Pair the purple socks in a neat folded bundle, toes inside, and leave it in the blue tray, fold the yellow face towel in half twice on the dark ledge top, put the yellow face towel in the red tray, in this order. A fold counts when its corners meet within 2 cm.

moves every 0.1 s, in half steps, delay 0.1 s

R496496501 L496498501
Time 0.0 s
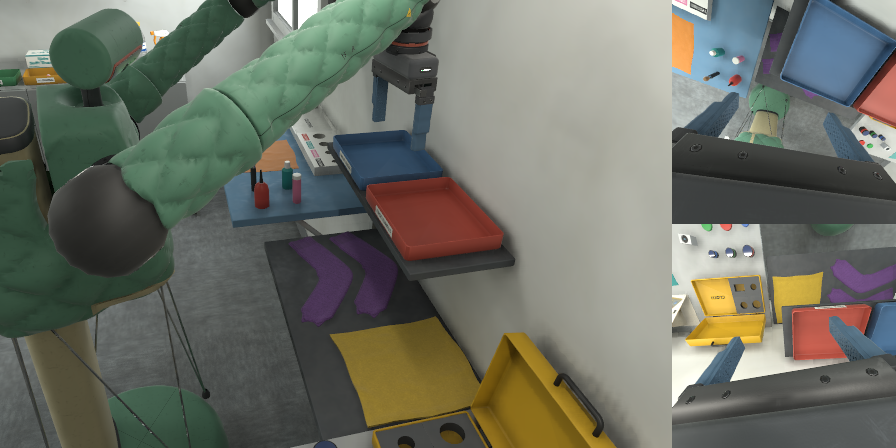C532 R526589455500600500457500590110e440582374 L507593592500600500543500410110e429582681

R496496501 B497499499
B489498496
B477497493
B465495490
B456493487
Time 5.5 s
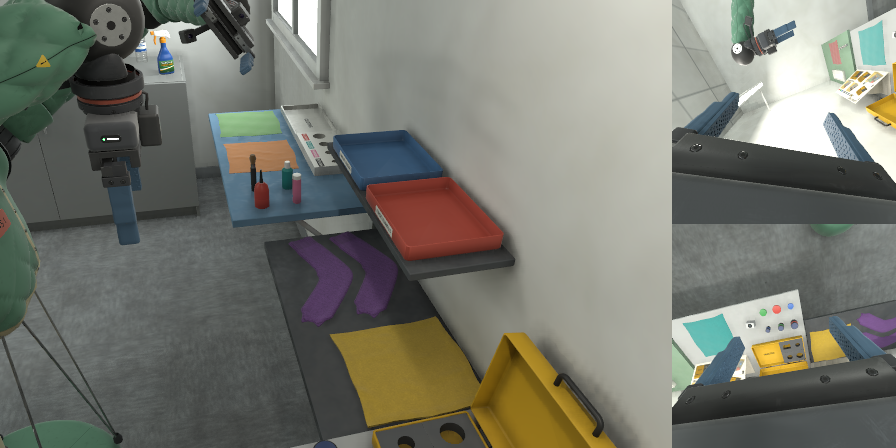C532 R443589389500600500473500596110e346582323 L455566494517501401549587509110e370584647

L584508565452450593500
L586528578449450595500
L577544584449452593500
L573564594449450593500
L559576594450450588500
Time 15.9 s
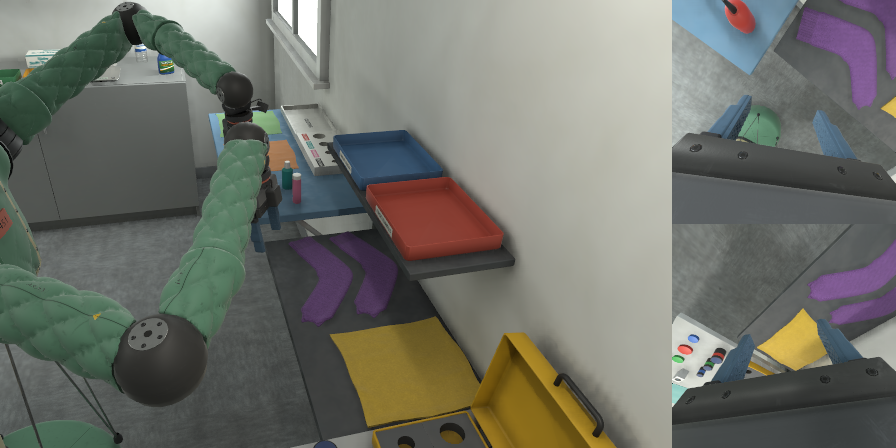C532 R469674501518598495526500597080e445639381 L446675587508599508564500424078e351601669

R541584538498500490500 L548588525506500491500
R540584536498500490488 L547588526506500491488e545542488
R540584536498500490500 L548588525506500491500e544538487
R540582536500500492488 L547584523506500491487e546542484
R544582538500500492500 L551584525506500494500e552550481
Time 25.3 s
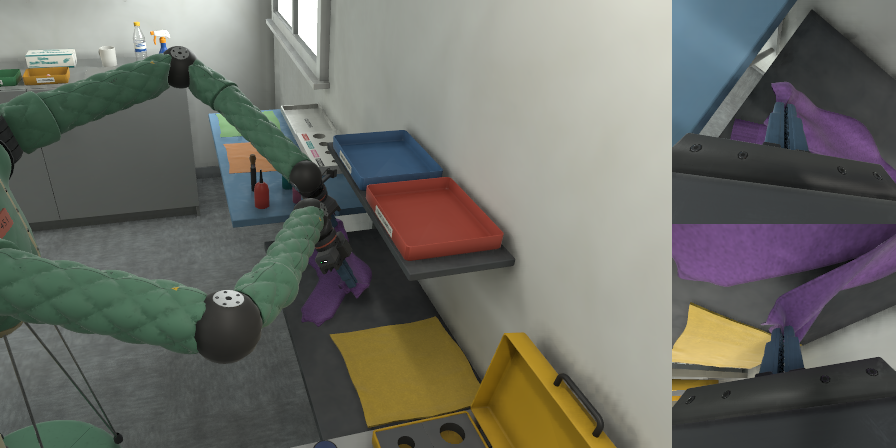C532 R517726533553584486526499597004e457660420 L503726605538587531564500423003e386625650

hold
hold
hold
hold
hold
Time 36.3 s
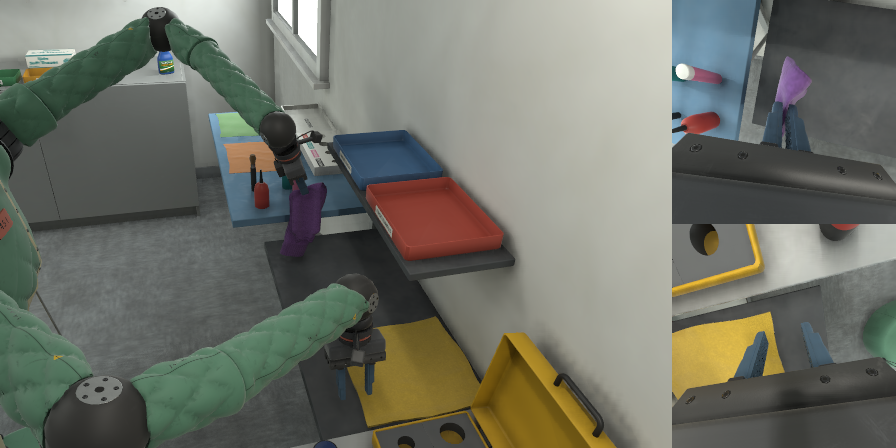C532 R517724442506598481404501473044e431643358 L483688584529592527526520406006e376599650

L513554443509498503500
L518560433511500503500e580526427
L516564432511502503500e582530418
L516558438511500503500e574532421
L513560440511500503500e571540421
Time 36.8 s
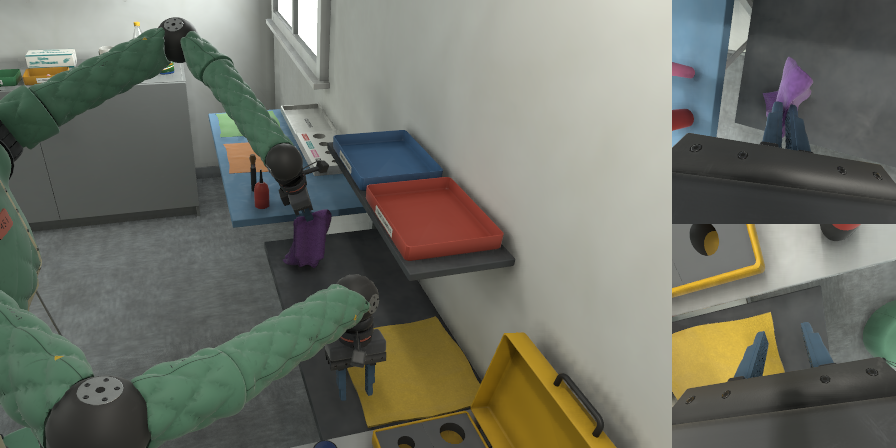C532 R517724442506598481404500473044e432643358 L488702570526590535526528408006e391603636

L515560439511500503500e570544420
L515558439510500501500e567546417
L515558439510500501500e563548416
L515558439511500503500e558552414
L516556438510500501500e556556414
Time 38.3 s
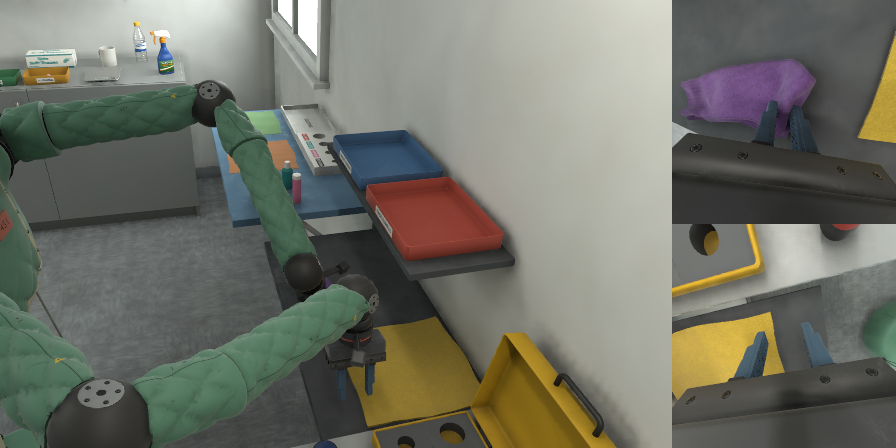C532 R517724442506598481404500473044e432643358 L500739527523584549525544414026e421628589

hold
L499492499497500500500
L500476492490498504500
L501462490482498507506e497506514
L496460507473496510500e489508543
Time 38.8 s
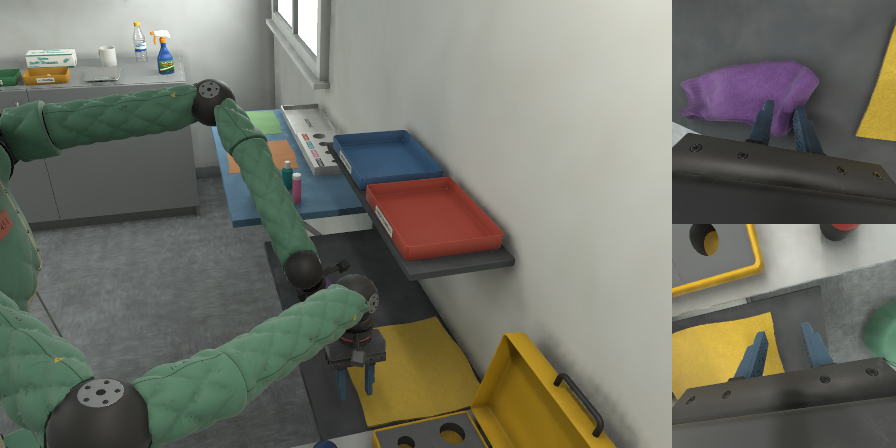C532 R517724442506598481404500473044e432643358 L500737527522586547525541412026e421628590

L489470531468494513514e480522572
L481486560463494515500e471530592
L475498577463496515509
L473502582465496513500
L474502578466494515505
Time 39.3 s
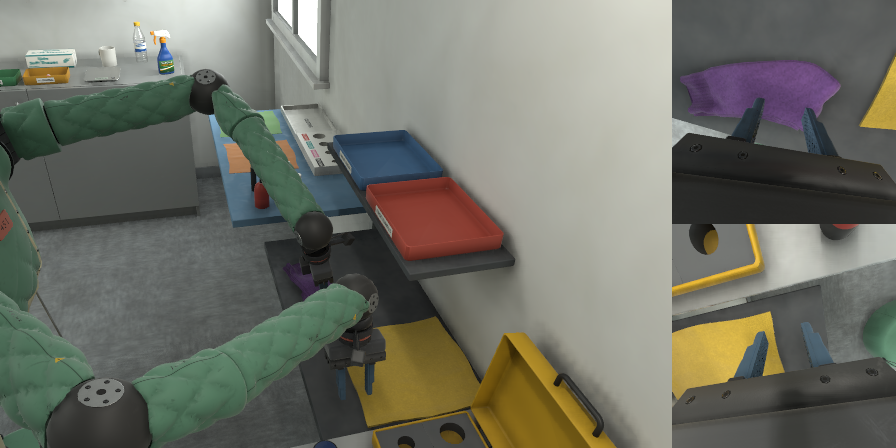C532 R517724442506598481404500473044e432643358 L497731536509597521525518405050e413629613

L478502562472496512500
L485500544480496509500e476536544
L490500524490498504500e493518513
L496496510e504514496
Le508516489
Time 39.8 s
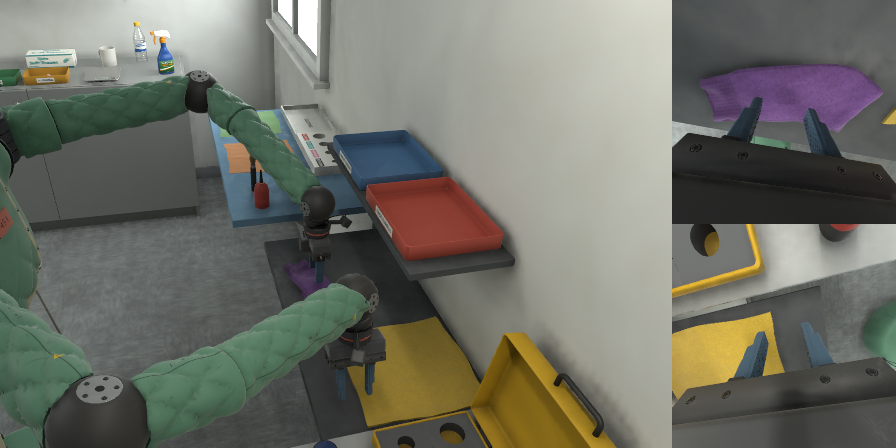C532 R517723442506598481404501473044e431643358 L493732551500600500528500404055e403635631

hold
hold
L497506500500494500500
L496516496500486500500
L497528492500478500500
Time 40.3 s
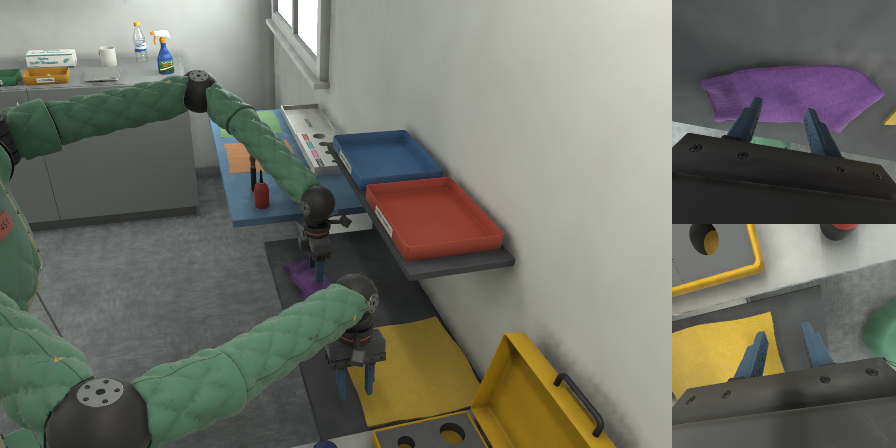C532 R517724442506598481404500473044e431644358 L493733551500600500529500404055e403636632

L498530490500474500500
L499528493500476500500
L499524496500482500500
L497520497
L496518499500498500481
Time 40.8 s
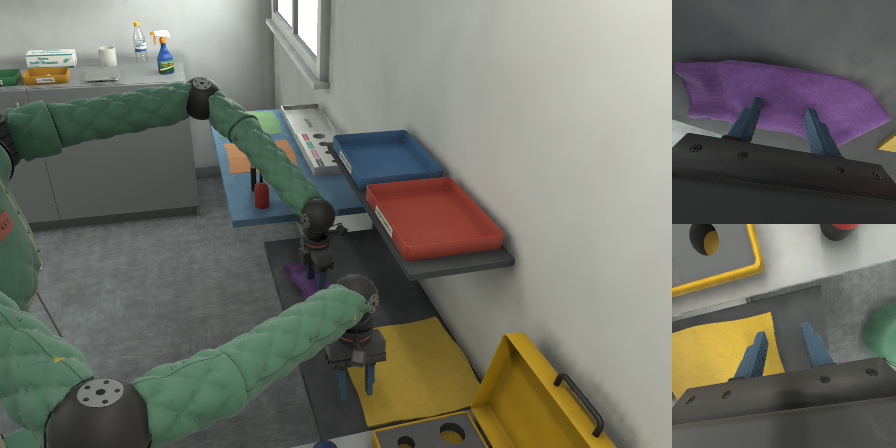C532 R517724442506598481404500473044e431644358 L493740549500600500547500412055e405640629

L497512500
Le511510483
hold
L497506503500500500490
L497506503500500500490
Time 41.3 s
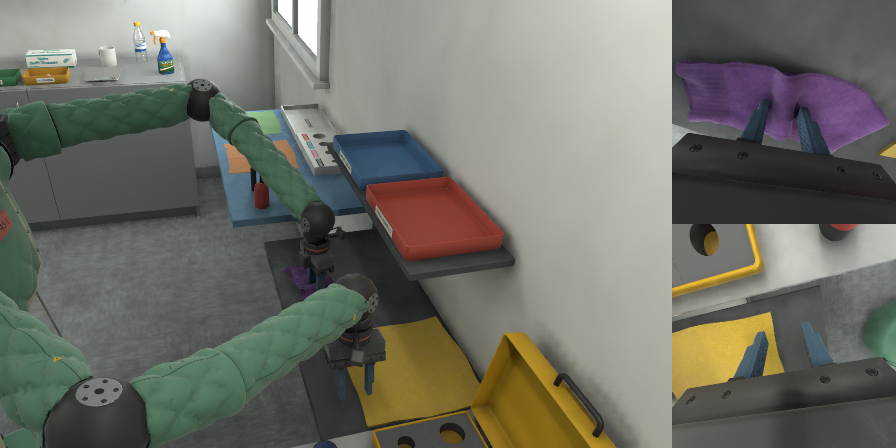C532 R516724442506598481404501473044e431644358 L493743548500600500548500412037e406641628

L497506503500500500490
L496506501500500500490
L496506501500500500490
L496506501500500500490
L496506501500500500493
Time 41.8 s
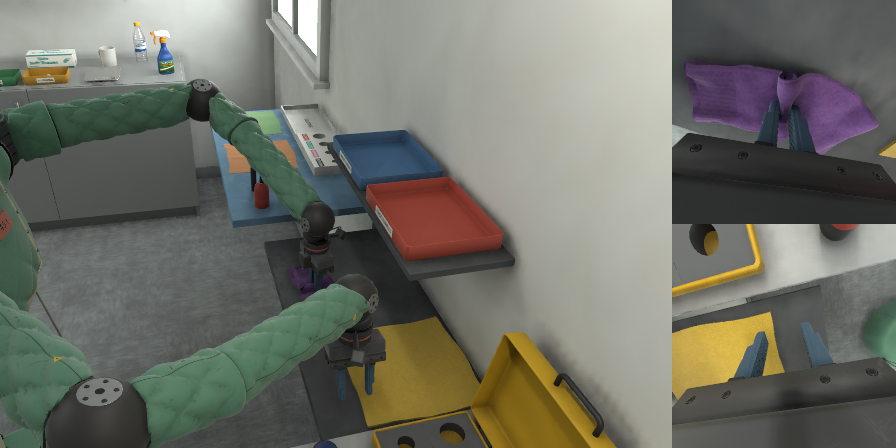C532 R517724442506598481404500473044e432644358 L493743548500600499548500412014e405641629

L496506501501500501493
L496502501501500501495
L492480500500504500495
L486454500500510500495
L479420499500516500500
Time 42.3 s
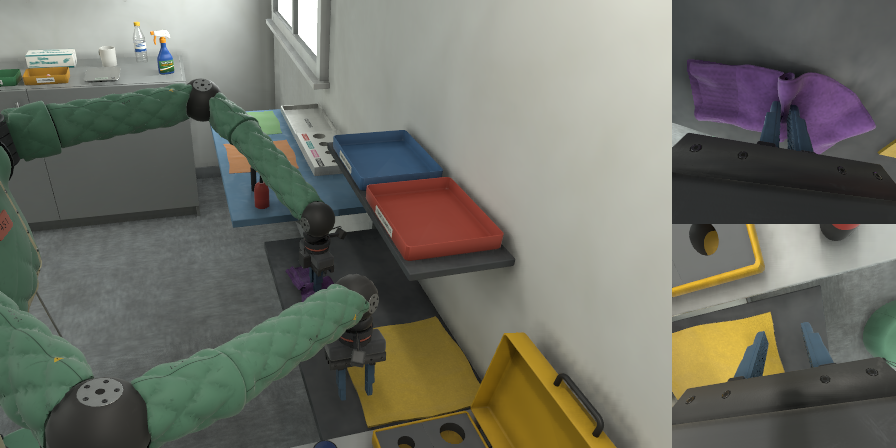C532 R517724442506598481404500473044e432644358 L493742548500600500548500412010e405640629

L472398495500520500500e492454506
L469388492500520500500e489450509
L469396492500520500500e492456503
L476416493500516500500
L483444497499512501500
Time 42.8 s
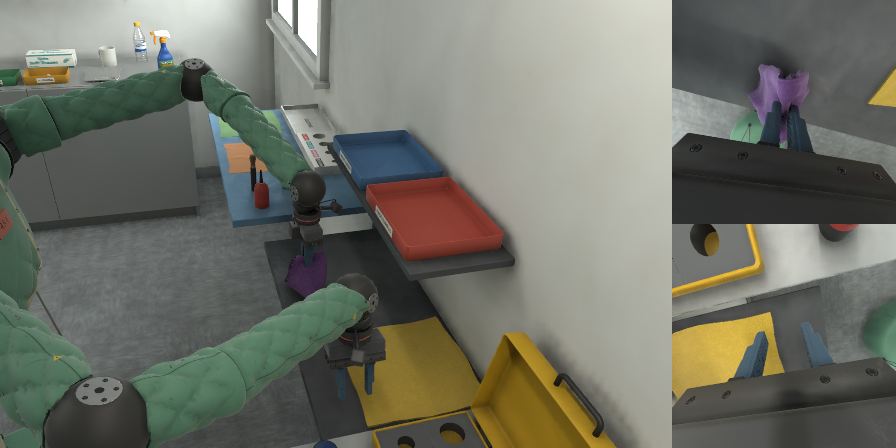C532 R516723442506598481404501473044e431643358 L486717546500600500533500405010e400626634

L490468499
L494486500500502500500
hold
L497496500
hold
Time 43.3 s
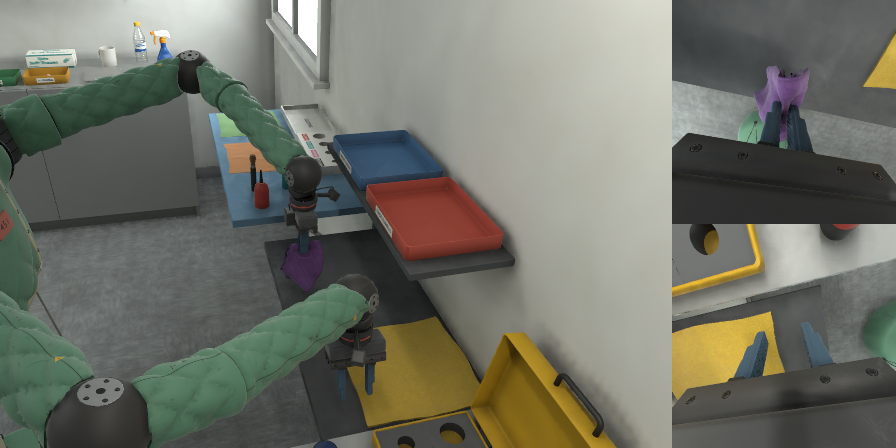C532 R517724442506598481404500473044e431644358 L484710546500600500528500404010e399623635

hold
L497498503500502500500
hold
L497490500
L499466499497500500500
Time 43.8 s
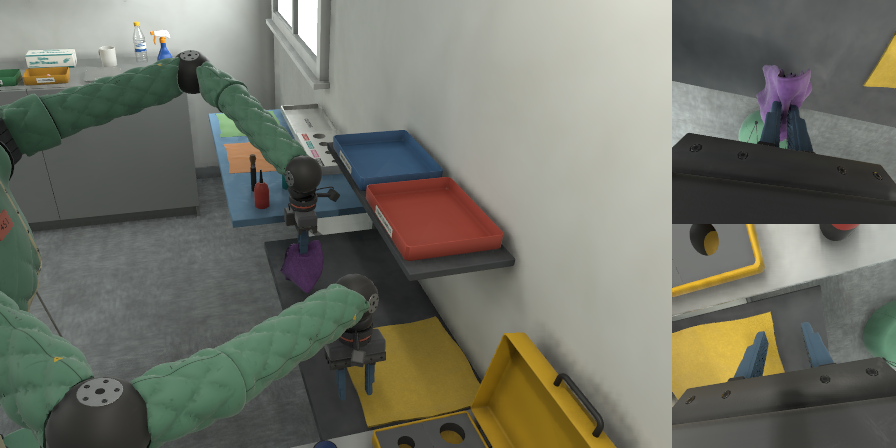C532 R517724442506598481404500473044e431644358 L484710546500600500527500404010e399623635

L497436497494500497500e499486499
L497412497491500497500e493474501
L496398496491500497500e490474504
L499388496489500497500e490472502
L499390496489500497500e492474500
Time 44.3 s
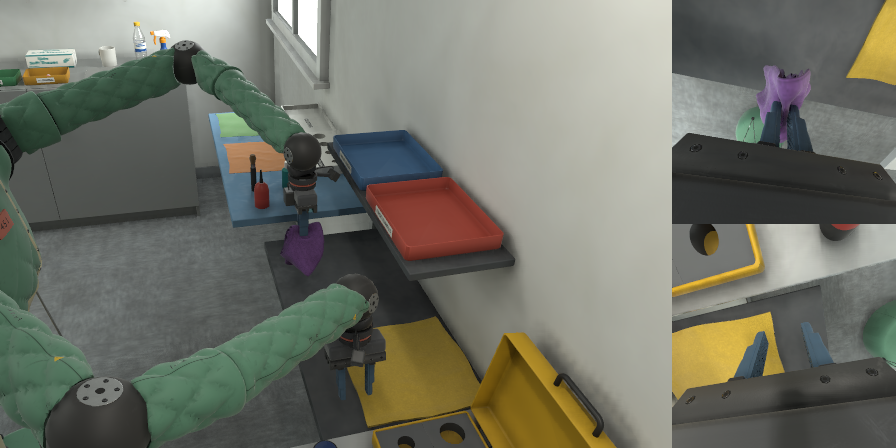C532 R517724442506598481404500473044e431643358 L484696545501600496527495404010e395616637

L500388494489500497500e494476497
L497390494491502497500e496476496
L496388496491502497500e494474494
L497388494489500497500e496474493
L497388494489500497500e497476492
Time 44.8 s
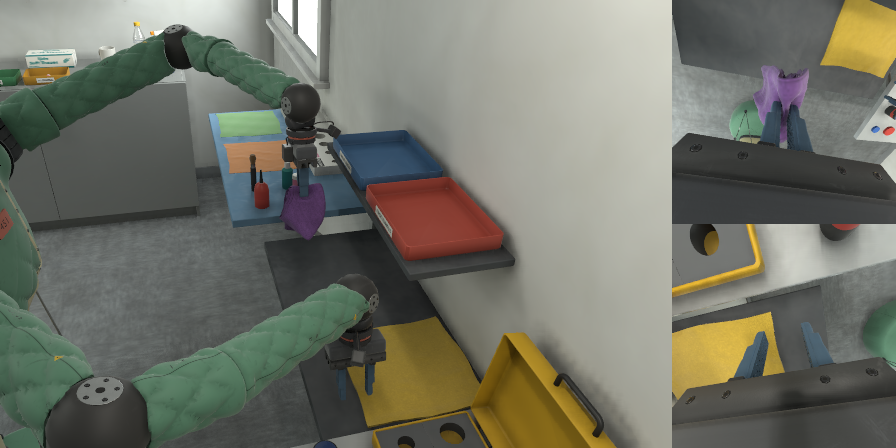C532 R517724442506598481404500473044e431643358 L484665543504599486527485405010e390607639

L499388496489500497500e500478489
L500390494490500496500e501478484
L506394497490500496500e504478482
L521392498487500496500e514484474
L541404504486500497500e524494467
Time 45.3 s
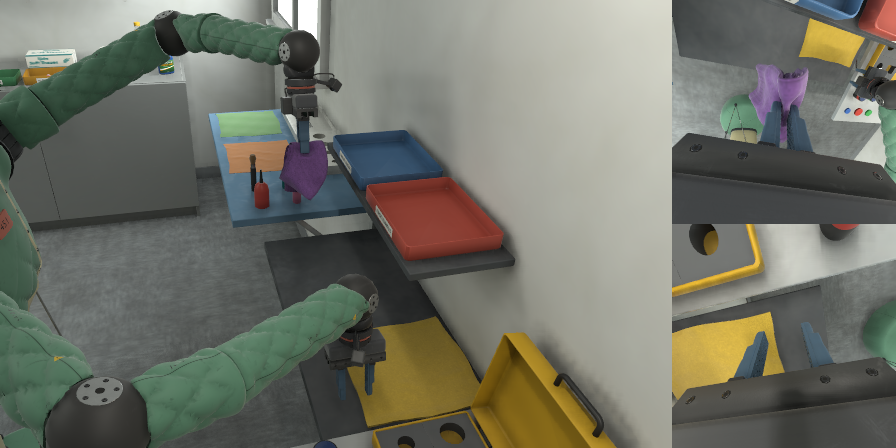C532 R517724442506598481404500473044e431643358 L485636542507597477526476407010e387598638

L567426509484500496500e539506457
L586452515486500495500e549518450
L596480519489500494500e556528443
L601498520489500494500e560536436
L602506521489500494500e564538429
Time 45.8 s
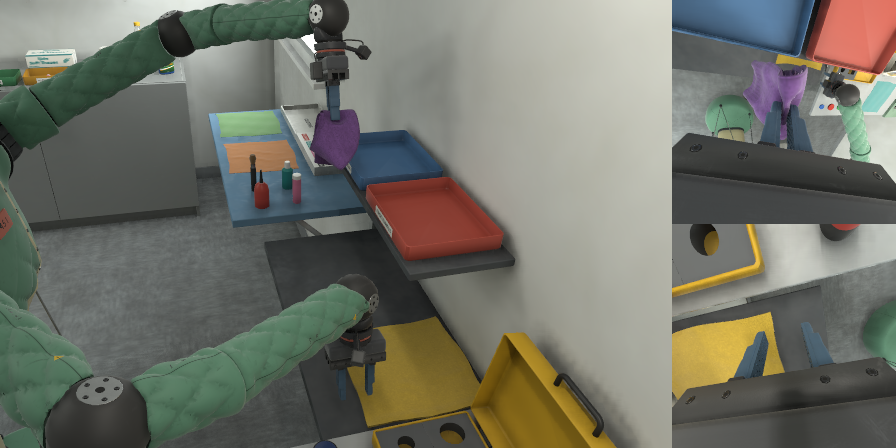C532 R517724442506598481404500473044e432643358 L504620544509593465525464410009e394597629

L602508521490500496500e568542416
L601510523491500494500e568538404
L595512520491498494500e568540396
L578508517493498496500e557532396
L552506512496500496500
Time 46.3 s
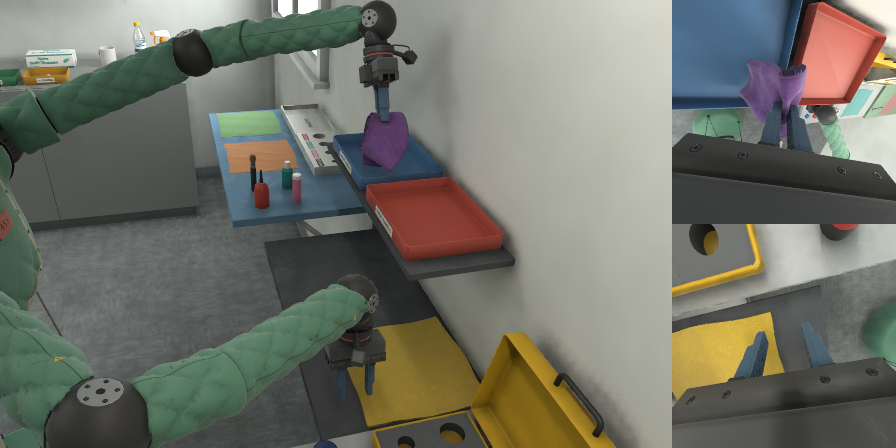C532 R517724442506598481404500473044e431643358 L532622549511589456524454414009e407605611

L526502508
hold
hold
hold
hold
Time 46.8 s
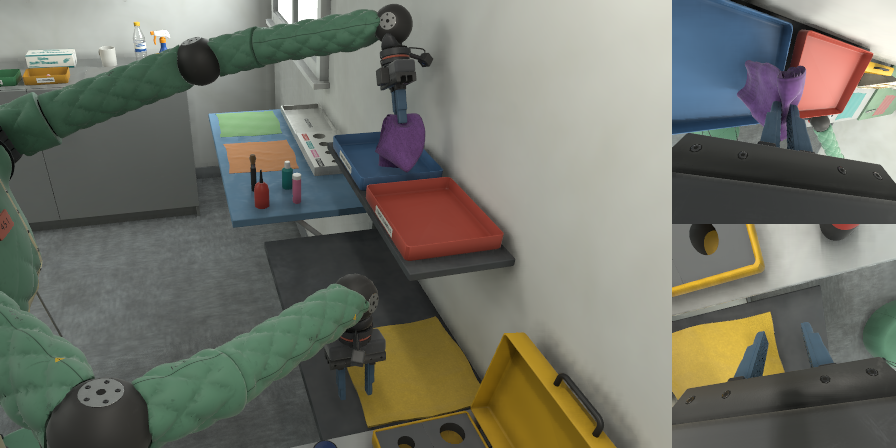C532 R516724442506598481404501473044e431643358 L539623551513588454523452415009e411606604

hold
hold
hold
hold
L494496503
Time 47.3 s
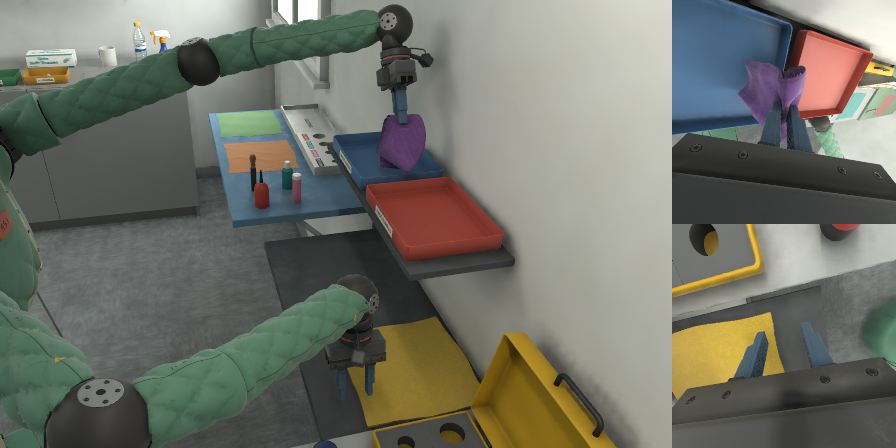C532 R517724442506598481404500473044e431643358 L540623550513588454523453415009e411606604

hold
hold
hold
hold
hold
hold
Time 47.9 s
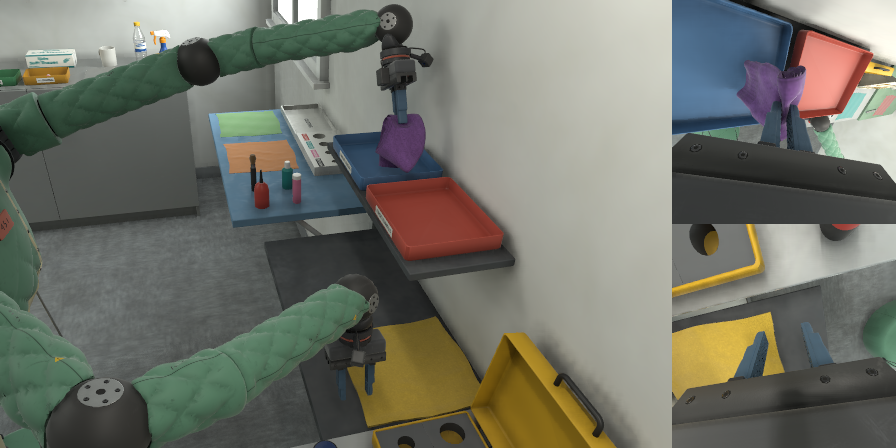C532 R517724442506598481404500473044e431643358 L540623550513588454523453415009e411606603

L492518511497498500500
L486540523
L482558538
L479562547
L479554553e499538527
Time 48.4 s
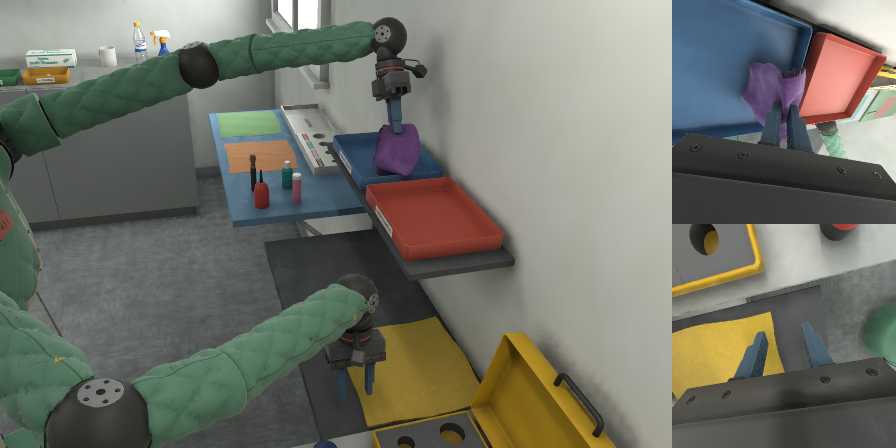C532 R517724442506598481404500473044e431643358 L538631554513588454524452416009e409611611

L479544555e497530523
L478536557
L478534557500500500500
L479530558
L481526557
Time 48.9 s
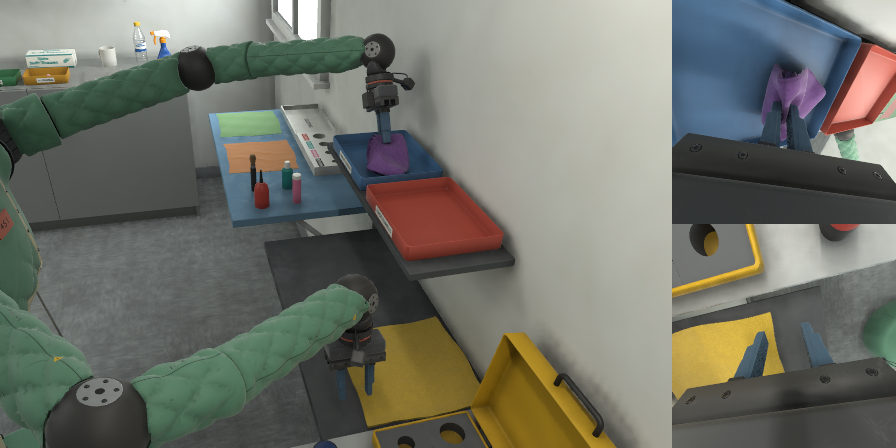C532 R516724441506598481404501473044e431643358 L533643568513588454524452416009e404617625

L482518550e503518506
L483512540500500500523
L489504523
hold
hold
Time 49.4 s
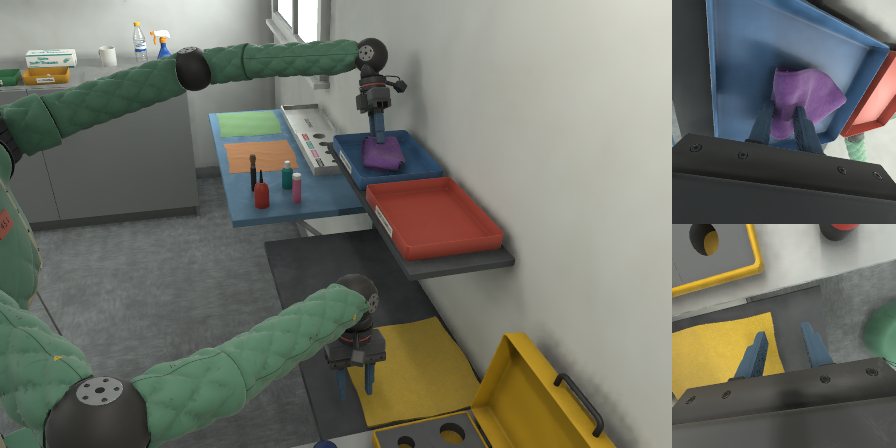C532 R516724442506598481404500473044e431643358 L530649580513588453524452416032e399620633

L496494501503500500500
L493480510510504501500
L489464517517510503500
L480454512524514504500
L470452499530518504507
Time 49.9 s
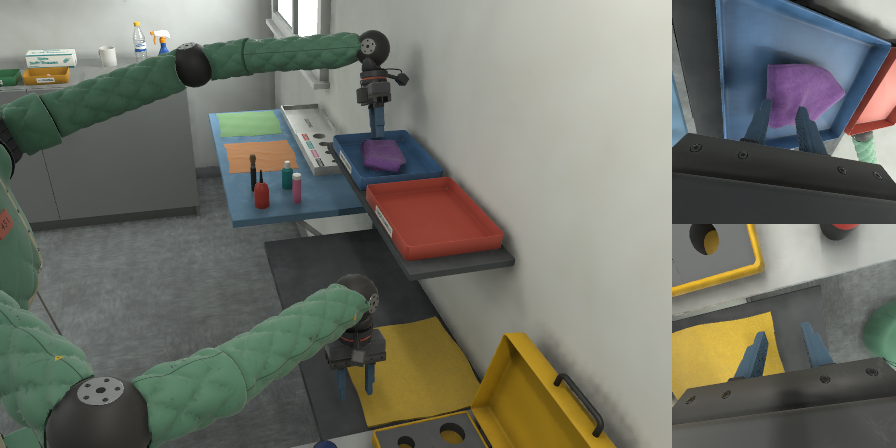C532 R517724442506598481404500473044e431643358 L530645582511591459522458412032e400617631

L460452483533520504500e516452452
L453456474534520505511e511452455
L450458468534520505500e511456455
L452462467533518504500e512462456
L460468475525514503500e512470462
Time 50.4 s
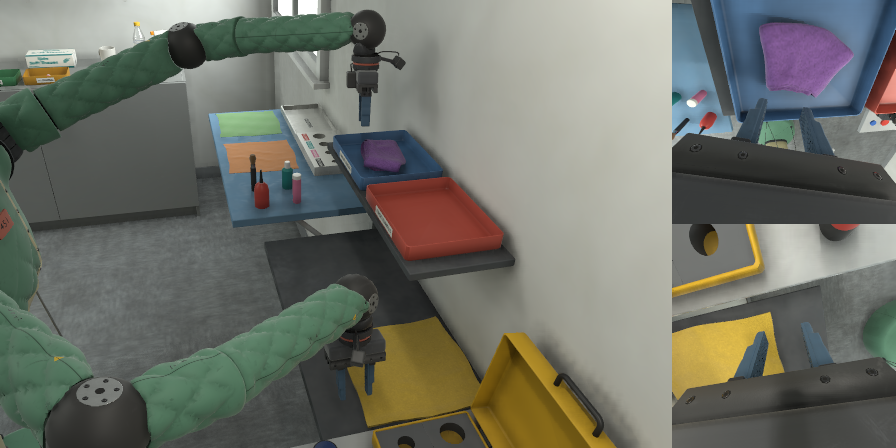C532 R516724442506598481404500473044e431643358 L519633576502599488505488401043e399602625

L472476483518510504500
L484486493509506503500
hold
hold
L496498501500500500500
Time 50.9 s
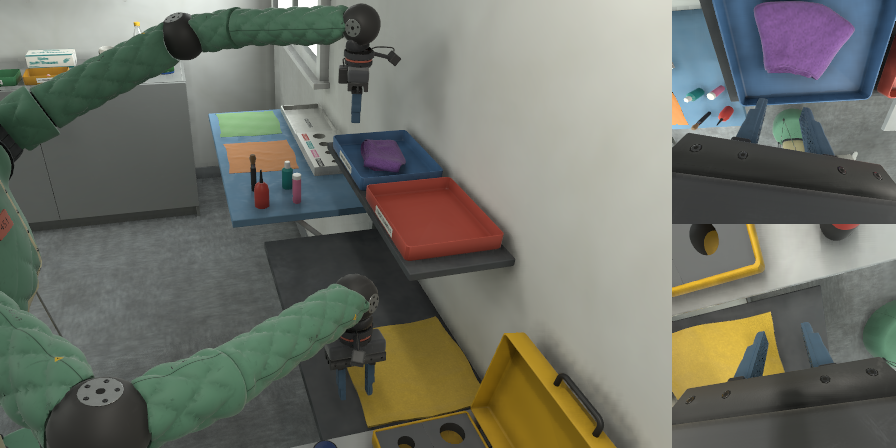C532 R517724442506598481404500473044e432643358 L514630573500600499499499400043e398596622

hold
hold
L494496500
L494498500
hold
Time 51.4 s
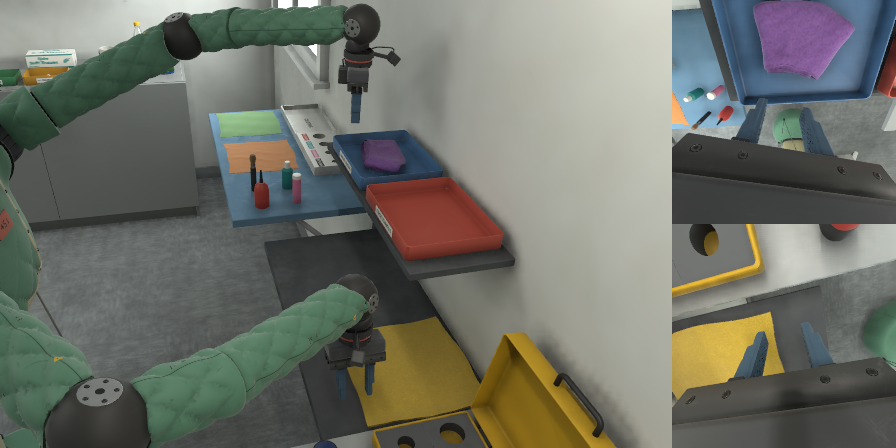C532 R517724442506598481404501473044e431643358 L514629572500600500498500400043e398596622

hold
hold
L476500485500506500507
L453504468500512500517
L432506453500518500500e493504516
L419508443500522500509e492504517
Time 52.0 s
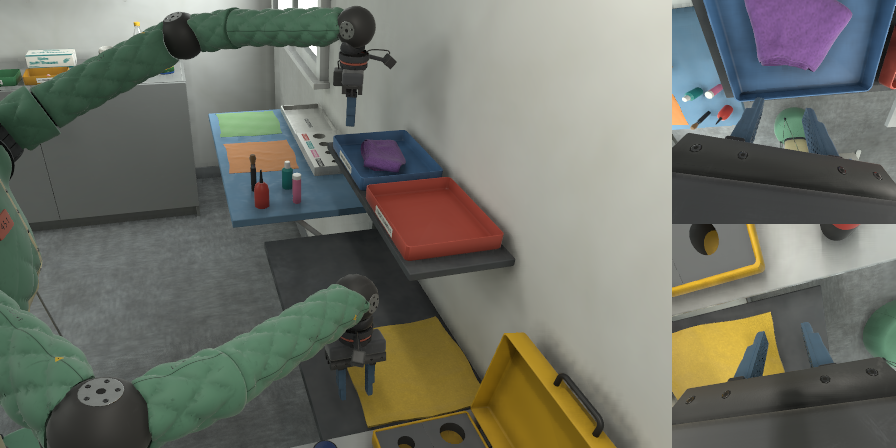C532 R517724442506598481404500473044e431643358 L510631569500600500494500400060e396596625

L413510435500524500500e489504517
L416514435500524500512e496510513
L421522432499526501500e503514506
L428536430499528501503e511522500
L443554430499530501500e521528490
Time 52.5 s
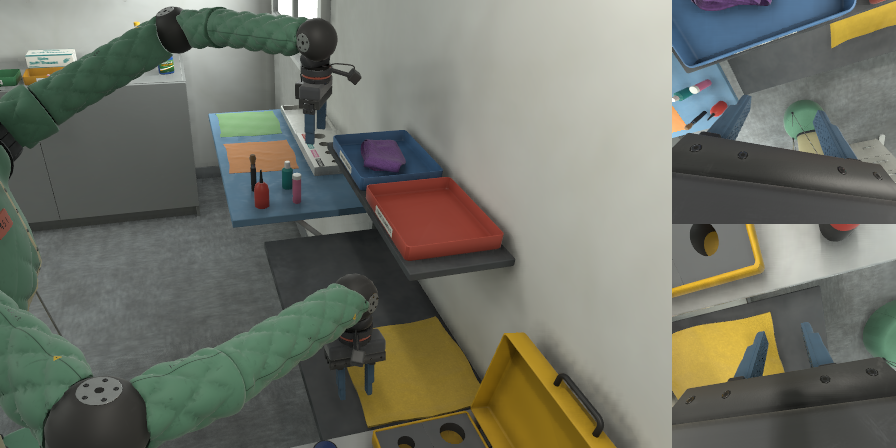C532 R516724442506598481404501473044e431643358 L489635552500600500473500404081e391595632

L460566433499530501500
L479580438499528501500
L497586443500526500500
L506592450500524500500e548552463
L512590453500524500500e546552461
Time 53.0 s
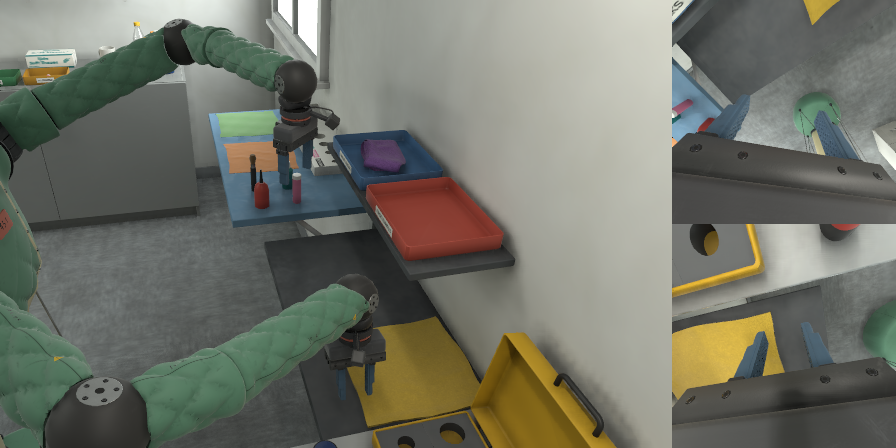C532 R517724442506598481404500473044e432643358 L481654535500600500449500414084e396603630

L514590455500524500500e546556458
L514590455499524499500e546564458
L515592453499524499500e545562454
L515592453500524500500e542564454
L515592453500524500500e540562450
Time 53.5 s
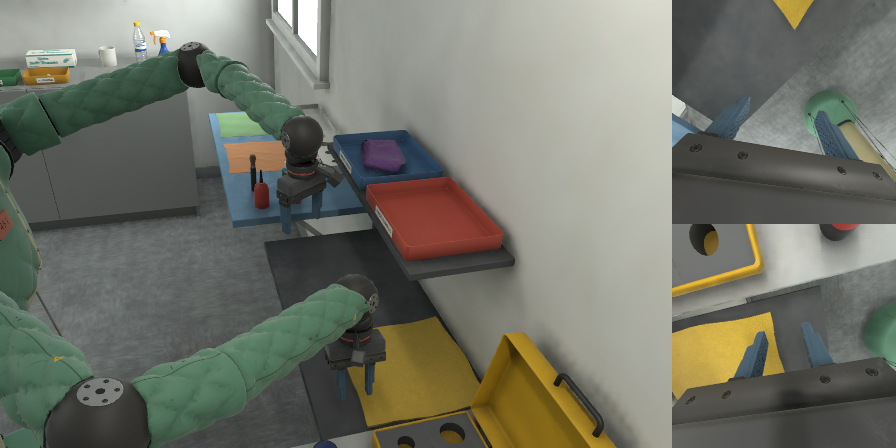C532 R517724442506598481404500473044e432643358 L485679522500600500431500427084e406615621

L515592453499524499500e540564447
L515590456499524499500e538564447
L514590455499524499500e536568446
L516594455499524499500e536570440
R499498501500500500512 L522594457500526500500
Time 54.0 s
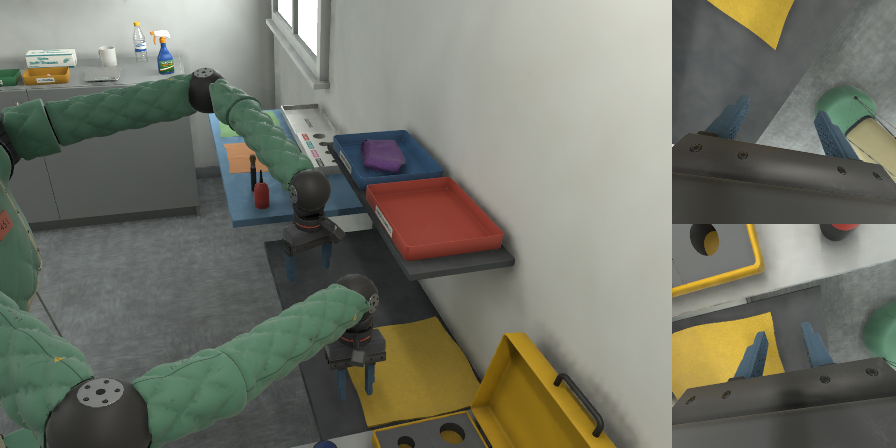C532 R517724442506598481404500473044e432643358 L490704510499600500417499444084e414629610

R503514503504500501500 L528592463501526499500
R510532504513500504530 L534590466500524497500
R516550507520500505500 L544586475499522499500e525568435
R518558507523502505509 L551580485499520499500
R514550505518500504500e513536518 L544558492500516497500
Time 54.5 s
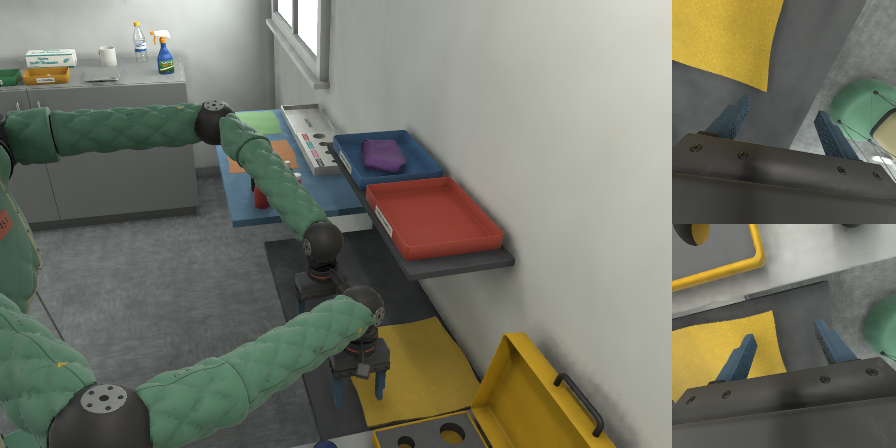C532 R519730442503599489404500473075e432647358 L499729500499600500407499464084e420645596

R510534504514500503500e513524518 L531540497500512497500
R503514506509500503500 L514516500
L503506503500502500500
hold
hold
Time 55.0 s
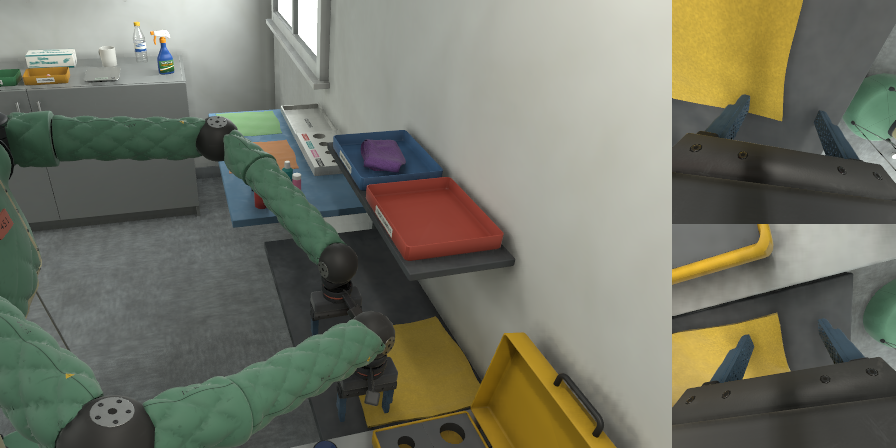C532 R522739443500600500404499473084e432652359 L506739498500600500404500473084e422652589

hold
hold
hold
L499496501
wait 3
R494508503499496499500 L487510502499496499500
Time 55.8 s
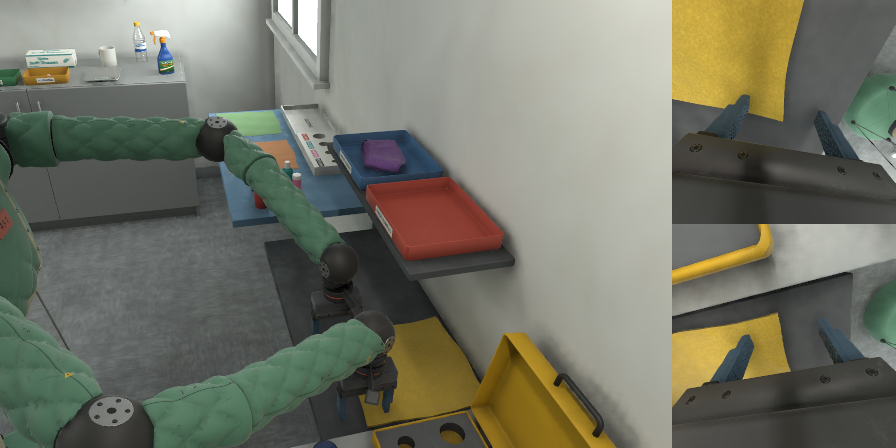C532 R522739443500600500404500473084e432652359 L506739498499600500404500473084e422652589

R489520503499492499500 L477520500499494499500
R482522507 L472524503
R476516507 L473516507
R462508513 L463508515
R448502516 L451502519
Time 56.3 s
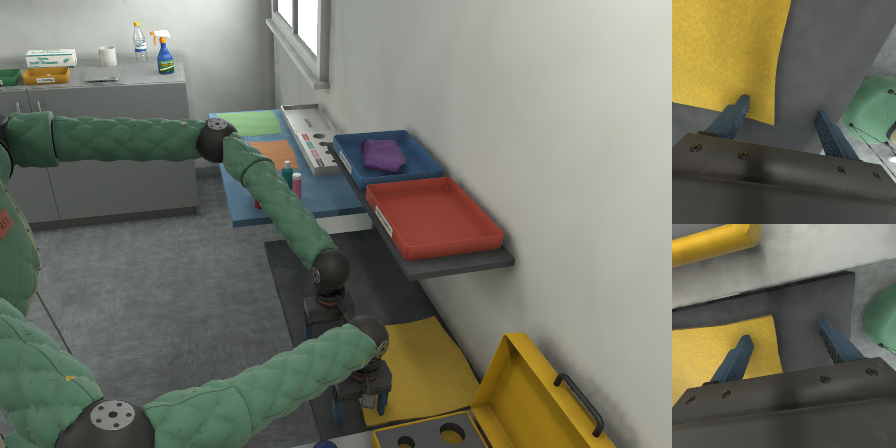C532 R520743444500600499405500470084e432653358 L502744499500600500404500471084e421654592

R439502519501502501500 L442502522500502500500
R441502520e497504497 L445502522e490502530
R448502519501502496500 L451504519500500497500
R454506516503500491500 L456506519503500491500
R462510513505500480500 L463510517507500482500
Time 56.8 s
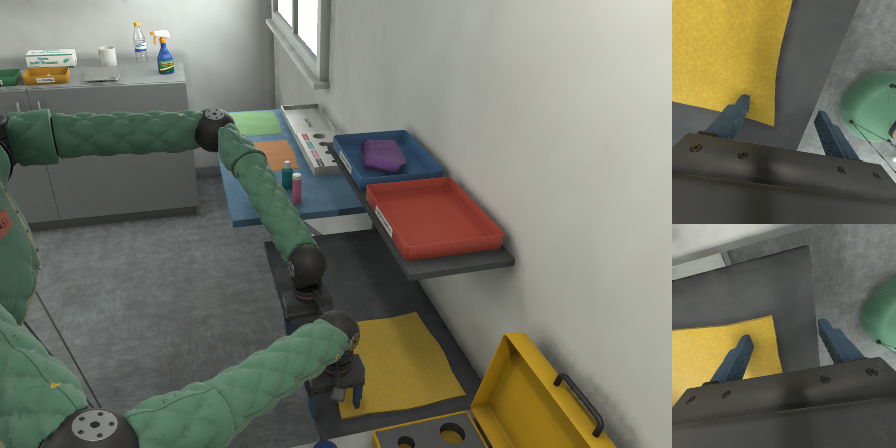C532 R506744449503600500404503471084e428653353 L489744504503600500404503471085e418652603

R469512515508500472500 L470512516511500472500
R472514514511500466500 L472514514511500466500
R475516514512500464500 L475514514509500465500e499486504
R475514514511502463500 L478514517509500465500
R475514514511502463500 L479514519512500464500
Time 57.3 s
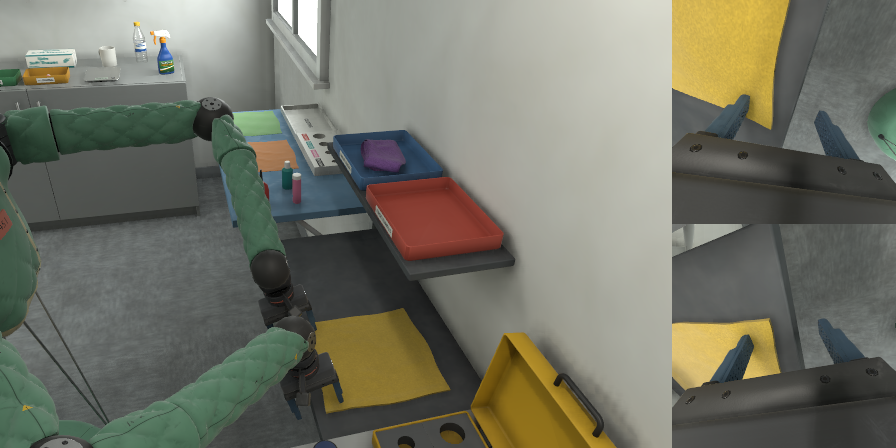C532 R498747452529596508408530473085e420656345 L482747507529595508409530473085e416646609

R476514516511500463500 L480514517512500464500
R479514516511500463500 L480514517511500463500
R479514516511500463500e486532492 L479512516511500463500
R480512514511500463500e489530494 L482512516512500464500
R482512507511500463500 L486512509511500463500
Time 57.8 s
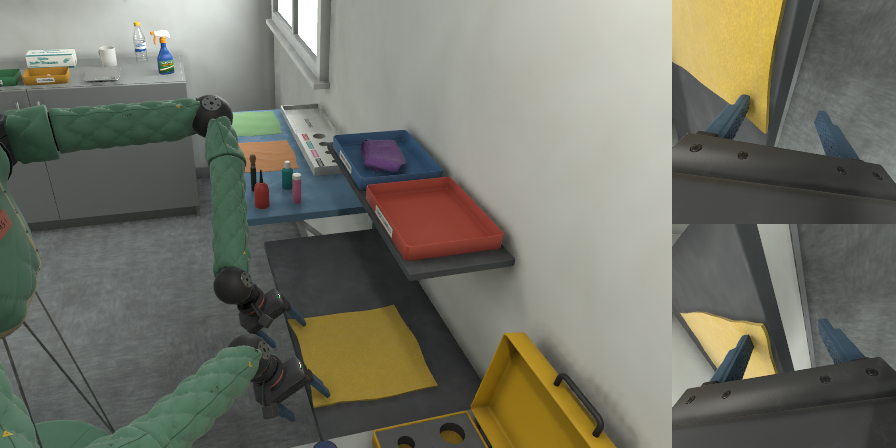C532 R494750456556581516422558477085e413662339 L478750511556581515422558477085e416646609

R484512502511500463500 L487510502511500463500
R487510499511500463500e491526497 L487510499511498463500e515532462
R489510497509500465500e484540496 L489510497511500466500e517530460
R492506500508500472500 L492506500508500472500e511530466
R492502500505500480461 L494500500505500480460
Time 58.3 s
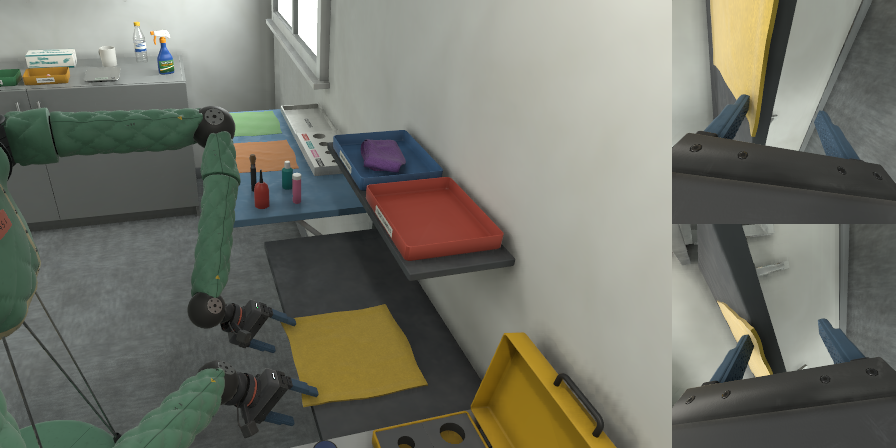C532 R490753457581554523449584485085e408670336 L475753512581554522448584485085e418651603

R499482501504498490500 L499482501503498489500
R504462504501500496460 L504462504501498496460
R506462503499500501460 L509452506500500500460
R506464503499500501472 L509456506500500500460e500470503
R504474501 L503474503500500500475
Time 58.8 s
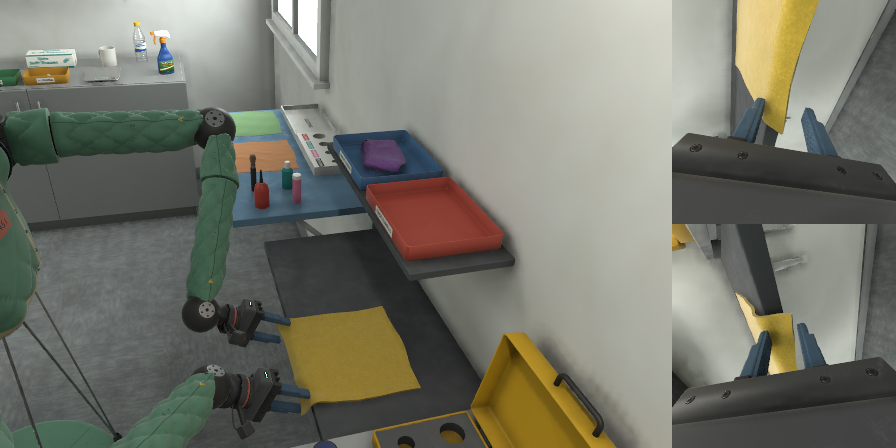C532 R490748457586544524458590488035e406672335 L475749512586545524457589487049e418650602

L500488500
R499494501
R497496503500500500492 L499496501500500500492
R497496503500500500492 L497496500500500500492
R497498503500500500495
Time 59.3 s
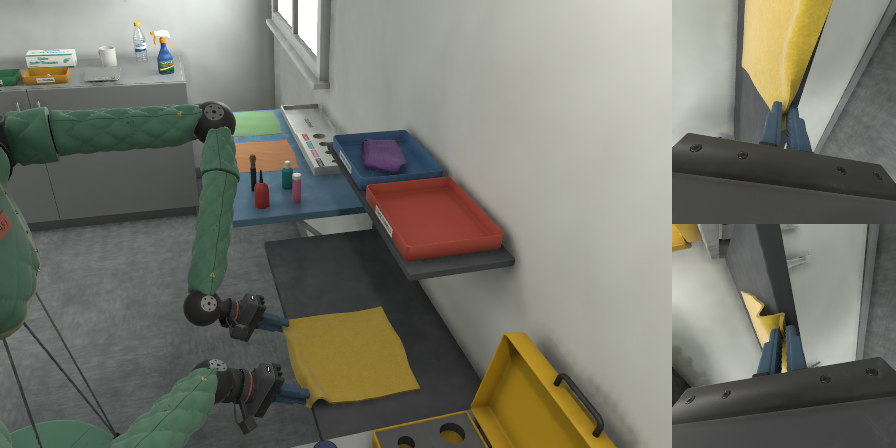C532 R492744457586545524457589487007e405671334 L476744512586545524457589488007e418647602

L497498500500500500495
hold
R497496500
R500492500499500501500 L497498503
R499472501499500507500e507478501 L496476501499500507500
